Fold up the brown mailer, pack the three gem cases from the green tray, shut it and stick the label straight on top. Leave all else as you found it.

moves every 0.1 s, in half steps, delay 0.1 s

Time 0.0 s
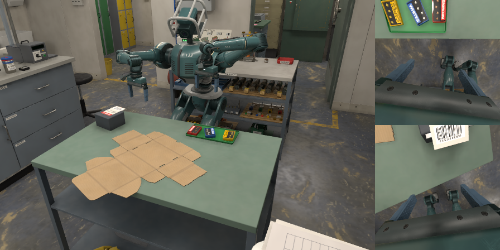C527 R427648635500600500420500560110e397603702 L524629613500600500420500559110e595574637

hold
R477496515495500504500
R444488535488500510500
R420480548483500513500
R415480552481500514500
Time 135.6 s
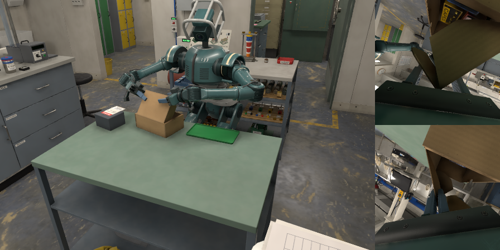C527 R444638602562529427547561564006e407641714 L467632592427530561438508422053e580620574

L497514497473502520497
R500496500498500499500 L499510496482500511500
hold
hold
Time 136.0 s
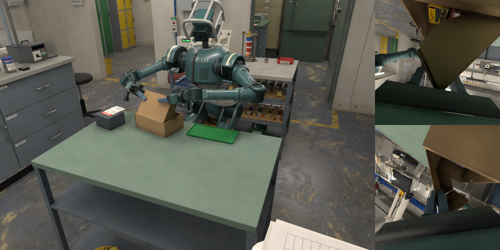C527 R444638602562529427547561564006e407641714 L467633592424531558437492423051e582621574

R507506508484500509500e501506518 L509518508486500510500e518502503
R513516515471500521500 L515532516473500522500
R516522518467500524500 L516540520468500526500
R515524516467500524500 L515542516467500524500
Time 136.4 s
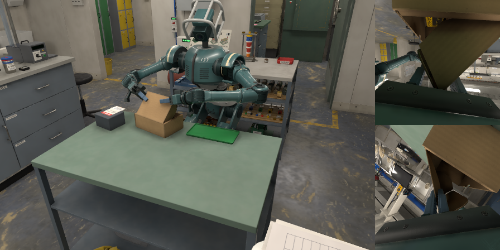C527 R446641604557524422538577552006e408644720 L469638594420529553440471425051e587624576

R513524515467498524500 L513542515467500524500
R512524513469498522510 L512540511469500523500
R509516508481498512509 L508526506481500514500
L503512503493500504500
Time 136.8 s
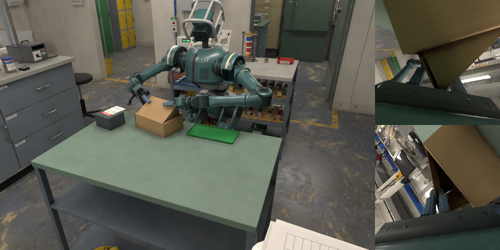C527 R448646607554517418525590535013e410650725 L471644597416527547446449433051e592629578

L500504500
hold
hold
R495500504500500500503
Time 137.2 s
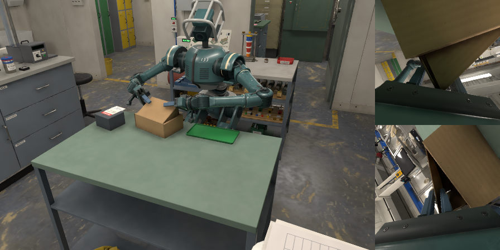C527 R448646607555516418525591534015e411651725 L471645597416526547447447434051e593629578

R471500523
R446500543
R433498551
R437496549 L502504501501500498512
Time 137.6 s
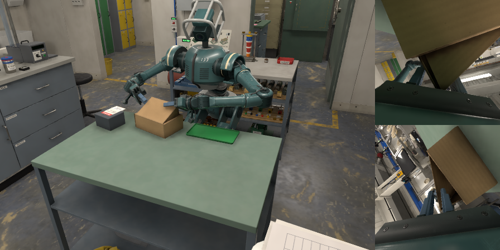C527 R438646615555516418524591534018e412650733 L471645597416526547447447434051e593629578

R463496530 L504510507505498490500
L506516515511494480520
L509518516516494475500
L511516516517496474511
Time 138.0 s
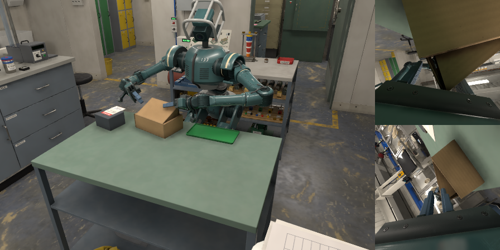C527 R434645619555516418524591534018e412649737 L472647599417532546444456429076e593627578

R500500500 L510516514517498474500
L508518512517498472506
L508524512514498471500e483476492
L507526508513498471500
